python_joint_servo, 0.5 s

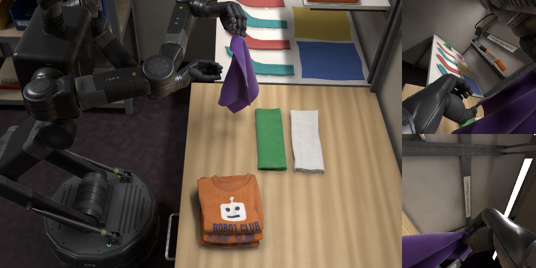R joints 96 -15 -75 67 -15 -115 35, 586 30 1183, 45 -79 -42, 75 7 66, 1, tips 14 36 125, 21 51 126, 2 52 126, -13 47 122, -28 49 109. L joints 34 -1 -53 110 -63 -101 140, 519 62 999, 99 -7 -12, -7 -100 0, 28, tips 15 -25 124, 21 -68 125, 4 -68 125, -13 -69 122, -28 -71 109. Torso joints 248. Base. Camera 514 -1153 2009, -3 68 -74, 100 4 0
right.servo_j([1.670, -0.255, -1.311, 1.165, -0.270, -2.006, 0.604])
right.gripper.move(0.001)
right.move_thumb(0.014, 0.036, 0.125)
right.move_index(0.021, 0.051, 0.126)
right.move_middle(0.002, 0.052, 0.126)
right.move_ring(-0.013, 0.047, 0.122)
right.move_little(-0.028, 0.049, 0.109)
left.servo_j([0.594, -0.017, -0.919, 1.915, -1.100, -1.759, 2.448])
left.gripper.move(0.028)
left.move_thumb(0.015, -0.025, 0.124)
left.move_index(0.021, -0.068, 0.125)
left.move_middle(0.004, -0.068, 0.125)
left.move_ring(-0.013, -0.069, 0.122)
left.move_little(-0.028, -0.071, 0.109)
torso.move(0.248)
base.move(0.000, 0.000, 0.000)

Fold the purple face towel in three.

right.servo_j([1.670, -0.255, -1.311, 1.166, -0.270, -2.007, 0.604])
right.gripper.move(0.000)
right.move_thumb(0.021, 0.082, 0.097)
right.move_index(0.018, 0.023, 0.112)
right.move_middle(0.005, 0.039, 0.119)
right.move_ring(-0.013, 0.048, 0.122)
right.move_little(-0.028, 0.050, 0.109)
left.servo_j([0.645, -0.021, -0.860, 1.809, -1.040, -1.685, 2.490])
left.move_middle(0.004, -0.068, 0.124)
